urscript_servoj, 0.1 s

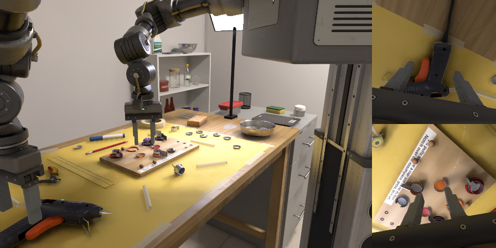R joints 81 33 -114 114 -66 -18 -112, 415 -230 70, 0 0 -100, 98 20 0, 40. L joints 87 6 -126 65 -55 11 37, 597 140 65, 0 0 -100, 89 -45 0, 75. Torso joints 789. Base. Camera 291 580 357, -1 -96 -28, -100 1 0
servoj([1.4222, 0.5748, -1.9976, 1.9949, -1.1481, -0.3197, -1.9596]) # right
rq_move(162) # right
servoj([1.5161, 0.1098, -2.2070, 1.1401, -0.9575, 0.1997, 0.6471]) # left
rq_move(81) # left
set_torso([0.789])
set_base([0.000, 0.000, 0.0000])

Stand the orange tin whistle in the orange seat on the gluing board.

servoj([1.4188, 0.5801, -1.9920, 2.0279, -1.1630, -0.3339, -1.5992]) # right
servoj([1.5179, 0.1104, -2.2064, 1.1418, -0.9587, 0.2000, 0.6477]) # left
set_torso([0.788])
set_base([0.000, 0.000, -0.0003])
